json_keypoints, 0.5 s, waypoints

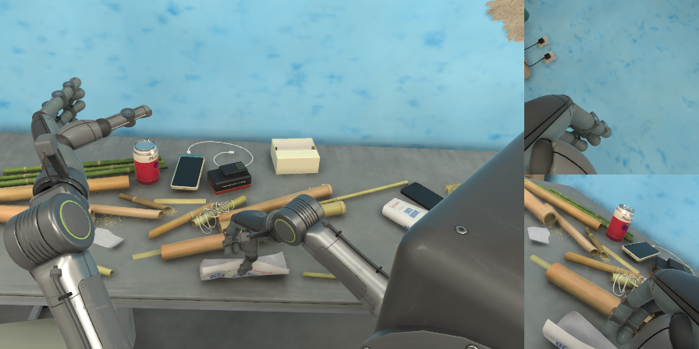R 642 -222 859, 16 15 -97, 93 -35 10, 43, tips 18 25 148, 25 86 149, 5 86 149, -15 87 145, -33 89 130. L 703 3 1291, 24 -96 15, -97 -24 0, 114, tips 18 13 147, 25 -124 148, 5 -124 149, -15 -125 145, -33 -123 122. Camera 75 338 1641, 55 -61 -57, -71 -70 5
{"right": {"points": [622.7, -240.1, 975.9, 612.6, -210.6, 855.8, 671.4, -232.6, 862.0], "thumb": [17.6, 25.4, 147.9], "index": [25.0, 86.2, 149.4], "middle": [4.6, 86.5, 149.2], "ring": [-14.6, 87.2, 144.5], "little": [-33.0, 88.5, 130.3]}, "left": {"points": [674.2, 117.9, 1273.5, 637.8, -13.5, 1291.2, 768.0, 19.0, 1291.3], "thumb": [17.9, 12.6, 147.0], "index": [25.1, -124.1, 148.4], "middle": [4.7, -124.5, 149.1], "ring": [-14.9, -125.3, 144.7], "little": [-33.4, -123.0, 122.4]}}

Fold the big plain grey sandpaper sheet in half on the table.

{"right": {"points": [590.1, -294.0, 977.7, 565.6, -265.4, 858.7, 628.1, -295.2, 858.7], "thumb": [17.5, 21.8, 147.9], "index": [25.1, 89.6, 149.4], "middle": [4.6, 90.3, 149.2], "ring": [-14.6, 90.9, 144.6], "little": [-33.1, 92.4, 130.3]}, "left": {"points": [673.9, 117.7, 1273.3, 637.5, -13.7, 1291.1, 767.7, 18.8, 1291.4]}}
